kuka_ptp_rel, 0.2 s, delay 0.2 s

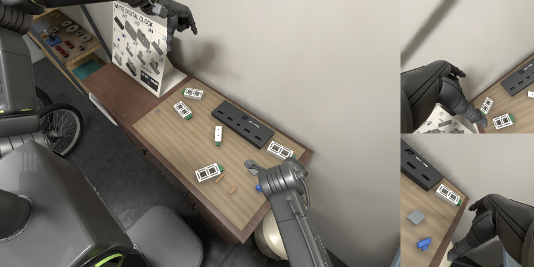R joints 86 67 -89 119 55 -68 61, 519 -260 117, 0 0 -100, 100 -4 0, 61, tips 13 -11 103, 13 88 104, 5 37 65, -9 34 62, -18 31 61. L joints 143 34 -121 94 103 -68 54, 550 143 375, 0 0 -100, -100 0 0, 60, tips 13 11 103, 13 -88 104, 5 -36 62, -9 -34 55, -18 -32 50. Torso joints 657. Base. Camera 244 -268 696, 32 42 -85, 70 -71 -9

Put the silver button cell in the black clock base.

R: PTP_REL {A1 -0.79, A2 -1.12, A3 -0.35, A4 0.25, A5 -1.44, A6 -0.19, A7 1.67}
R: GRIP(52.7)
R: SET_thumb({thumb_x 0.2, thumb_y 6.8, thumb_z 0.9})
R: SET_index({index_x -0.6, index_y -8.4, index_z -0.9})
R: SET_ring({ring_x -0.2, ring_y 0.3, ring_z -1.7})
R: SET_little({little_x 1.0, little_y 0.7, little_z -2.9})
L: PTP_REL {A1 -0.55, A2 2.36, A3 -0.35, A4 2.70, A5 -1.15, A6 1.62, A7 -1.08}
L: GRIP(52.5)
L: SET_thumb({thumb_x 0.1, thumb_y -6.7, thumb_z 0.9})
L: SET_index({index_x -0.2, index_y 8.4, index_z -0.9})
